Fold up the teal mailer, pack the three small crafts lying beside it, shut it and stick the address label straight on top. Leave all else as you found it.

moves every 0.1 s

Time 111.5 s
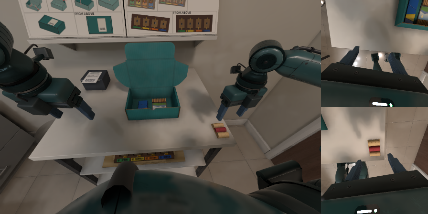C545 R564586318500600500597500522074e626540277 L438568300501598522600500494085e376531253 E486545

L449498469499503500500e475507438
L448498469499503501500e480507434
L453498471499502501500
L471499482
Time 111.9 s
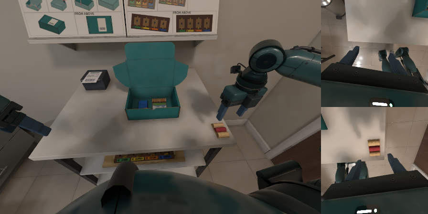C545 R564586318500600500597500522074e626540277 L419567288502598521600500491085e368535225 E486545

L490500494
hold
hold
hold
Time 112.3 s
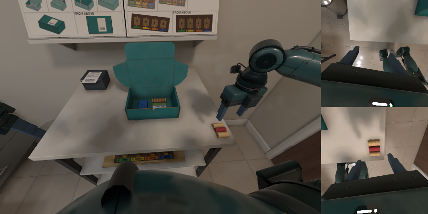C545 R563586318500600500597500522074e626540277 L416567286502598521600500491085e367535222 E486545

R499523502500507500500
R499545504500513500500
R500546503500510500500
R500538501
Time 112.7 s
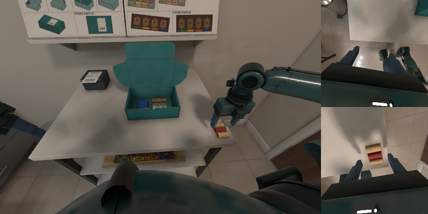C545 R563600319500600500600500510074e626542278 L416567286502598520600500491085e367535222 E486545

R500529500500501500500
R500521500
R500510500
R500503499
